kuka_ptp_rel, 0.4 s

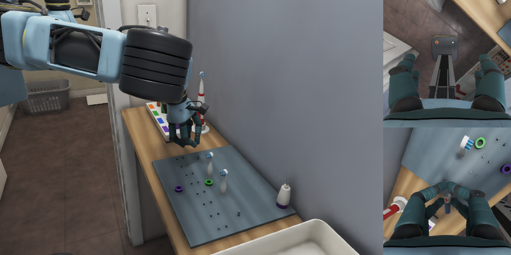R joints 80 87 -101 126 61 -74 -135, 390 -386 77, 18 -20 -96, -98 -3 -17, 0, tips 19 -7 130, 19 7 130, -19 13 131, -19 -13 132. L joints 101 11 -79 115 -74 97 16, 284 -35 278, 0 0 -100, 0 -100 0, 112, tips 19 66 131, 19 -66 131, -19 -66 131, -19 66 131. Torso joints 767. Base. Camera -175 -763 494, 73 48 -48, 56 -83 2

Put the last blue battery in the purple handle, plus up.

R: PTP_REL {A1 2.14, A2 -4.68, A3 -8.25, A4 7.37, A5 -27.83, A6 -4.33, A7 -1.40}
L: PTP_REL {A1 -0.06, A2 0.01, A3 -0.08, A4 -0.01, A5 -0.08, A6 -0.05, A7 -0.04}
